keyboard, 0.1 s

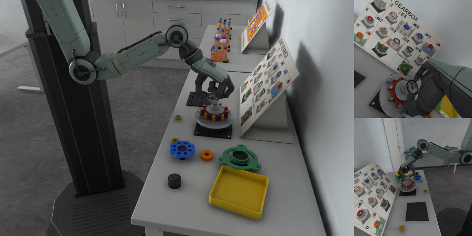R 124 471 857, 0 100 0, 98 0 -22, 24, tips 22 26 129, 23 86 131, 8 54 76, -14 51 67. Base. Camera 603, -1 54 84, 100 2 0

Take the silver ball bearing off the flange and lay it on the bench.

> a21 f2 s7 e2 x15
